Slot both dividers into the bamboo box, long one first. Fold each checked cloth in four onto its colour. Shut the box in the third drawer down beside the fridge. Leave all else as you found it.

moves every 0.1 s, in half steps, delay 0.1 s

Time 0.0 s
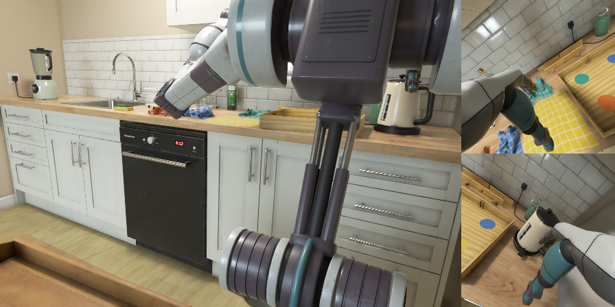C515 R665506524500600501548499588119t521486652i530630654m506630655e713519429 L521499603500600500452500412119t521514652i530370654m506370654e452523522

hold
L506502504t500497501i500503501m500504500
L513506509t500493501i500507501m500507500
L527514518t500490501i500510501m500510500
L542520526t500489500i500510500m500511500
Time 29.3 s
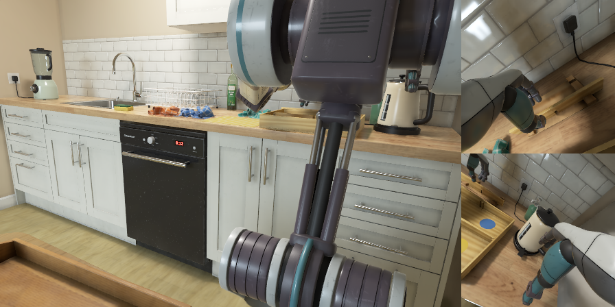C515 R665506524500600501548499588119t521486652i530630654m506630655e713519429 L602534654500600500452500412036t521470653i530414654m506414654e526517545

hold
L500504500
L500510500
L499520498
L499528498
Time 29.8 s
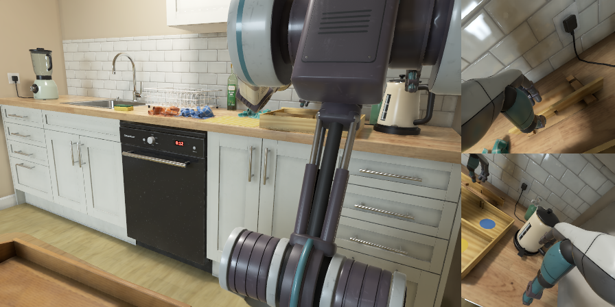C515 R665506524500600501548499588119t521486652i530630654m506630655e713519429 L602535654500600500452500412036t521470653i530414654m506414654e526518545

L499532498
L499530498
L500522500
L500514500
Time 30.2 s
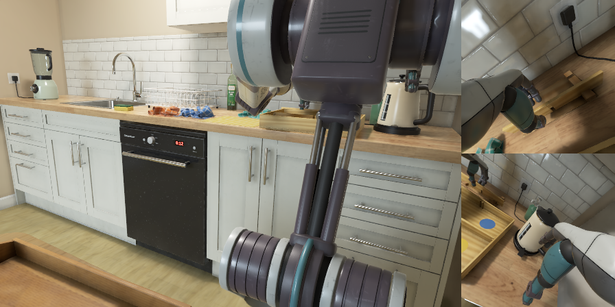C515 R665506524500600501548499588119t521486652i530630654m506630655e713519429 L601542654500600500452500412036t521470653i530414654m506414654e525522544

hold
hold
hold
Lt500496500i500503500m500502500
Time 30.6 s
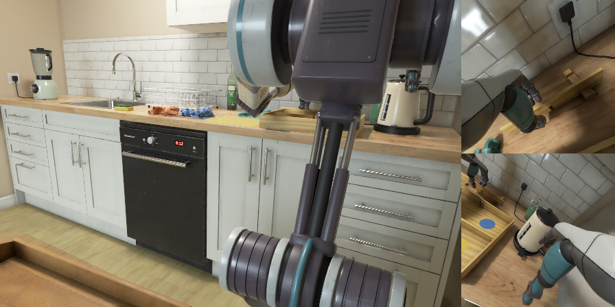C515 R665506524500600501548499588119t521486652i530630654m506630655e713519429 L602543653500600500452500412036t521470653i530414654m506414654e525522544

Lt500495500i500504500m500504500
Lt500495500i500504500
Lt500496500i500504500m500504500
Lt500497500i500504500m500504500
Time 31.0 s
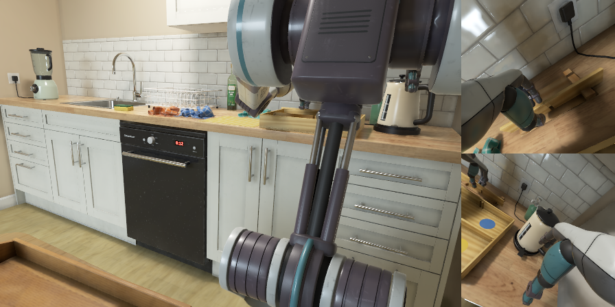C515 R665506524500600501548499588119t521486652i530630654m506630655e713519429 L602543654500600500452500412027t521465653i530418654m506418654e525522544

Lt500497500i500504500m500504500
Lt500497500i500505500m500504500
Lt500496500i500505500m500504500
Lt500496500i500505500m500504500
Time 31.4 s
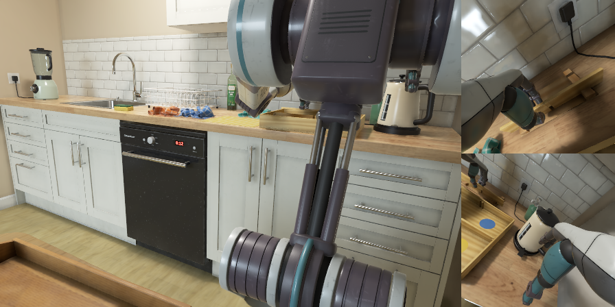C515 R665506524500600501548499588119t521486652i530630654m506630655e713519429 L602543653500600500452500412018t522462653i530424655m506423654e525522544

Lt500496500i500505500m500504500
Lt500496500i500505500m500504500
Lt500496500i500505500m500504500
Lt500496500i500505500m500504500
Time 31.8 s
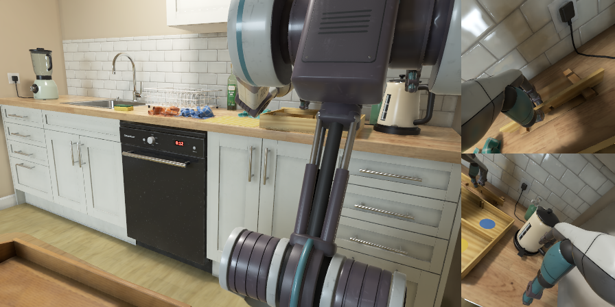C515 R665506524500600501548499588119t521486652i530630654m506630655e713519429 L602543654500600500452500412008t522457653i530430655m506428654e525522544

Lt500501500i500500499m500504501
Li500500499m500504500
Lt500494498i500505498m500501499
Lt501482495i499512497m500503498
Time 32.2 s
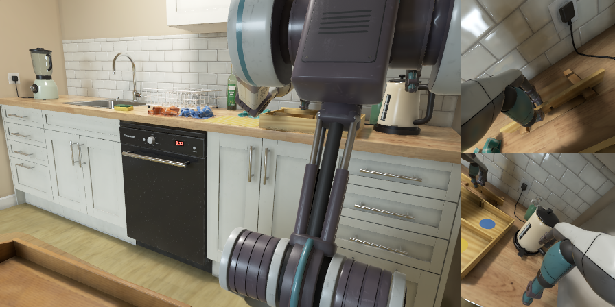C515 R665506524500600501548499588119t521486652i530630654m506630655e713519429 L602543654500600500452500412007t522458653i530430654m506431655e525522544

Lt502473490i499518494m501506496
Lt503472489i499520492m501508496
hold
Lm500508496
hold
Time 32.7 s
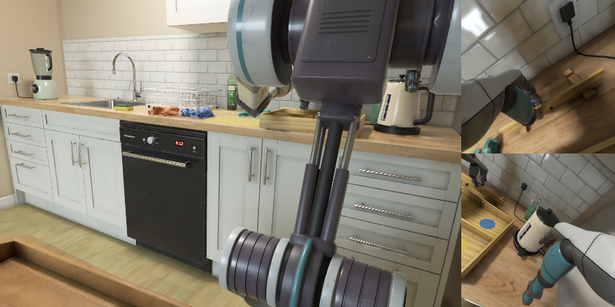C515 R665506524500600501548499588119t521486652i530630654m506630655e713519429 L602543654501600500452500412002t521454653i529432655m506431654e525522544

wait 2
L500494500
L500486500
L500472500
L499462498
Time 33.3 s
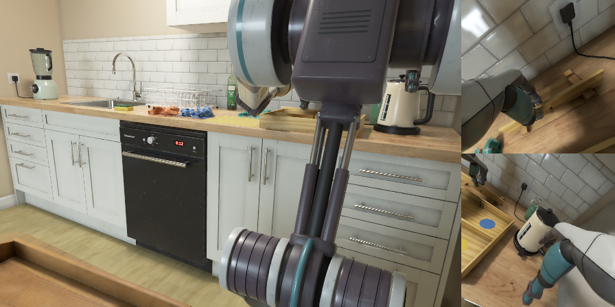C515 R665506524500600501548499588119t521486652i530630654m506630655e713519429 L602542654500600500452500412002t521454653i529432655m506431654e525522544

L499456498
L500454500
L500454500
L499456498
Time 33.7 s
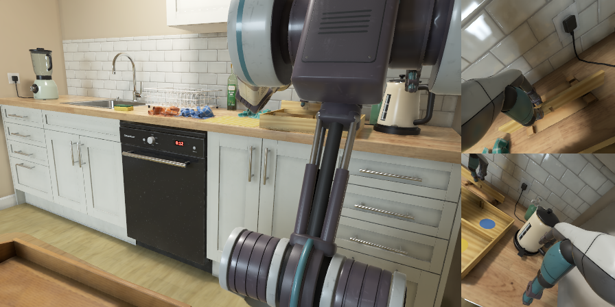C515 R665506524500600501548499588119t521486652i530630654m506630655e713519429 L601532653500600500452500412002t521454653i529432655m506431654e526516546

L499460494500504500500
L499464489498508501500
L498472479498514501500
L498480470500522500500
